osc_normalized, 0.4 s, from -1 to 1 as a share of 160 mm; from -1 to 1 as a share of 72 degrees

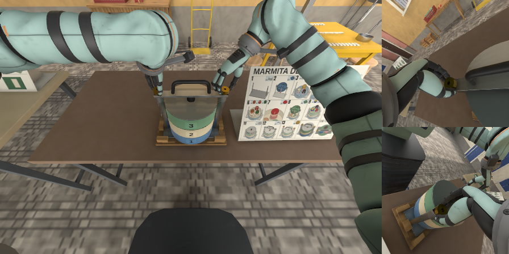R 527 -113 233, -1 -1 -100, -38 93 -1, 26, tips 13 20 104, 18 58 106, 3 58 105. L 527 111 235, -1 0 -100, -83 -56 0, 27, tips 12 -19 105, 18 -59 105, 4 -58 106. Base. Head 0 43. Camera 183 -1 506, 57 0 -82, 0 -100 0

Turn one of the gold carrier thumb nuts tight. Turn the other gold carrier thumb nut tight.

[-0.002, -0.004, -0.008, -0.002, -0.005, -0.446, 0.83, 0.013, 0.122, -0.039, -0.004, -0.087, -0.027, 0.000, -0.030, -0.018, -0.005, -0.003, -0.006, -0.005, 0.002, -0.380, 0.76, 0.000, -0.040, -0.013, -0.006, 0.024, -0.006, 0.000, 0.016, -0.006, 0.000, 0.000, 0.000, 0.000, 0.000]
